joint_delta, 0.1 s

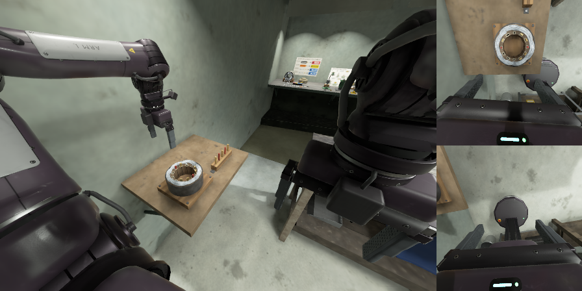R joints 163 15 -108 111 -62 66 -168, 308 4 377, 0 0 -100, 0 -100 0, 110. L joints 4 138 -10 98 -77 47 97, 364 508 305, 0 0 -100, 0 -100 0, 110. Torso joints 691. Base. Camera 122 57 600, 65 50 -57, 61 -79 0

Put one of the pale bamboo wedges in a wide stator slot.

R500499500499500500500500 L499500500499500500500500 B534476520
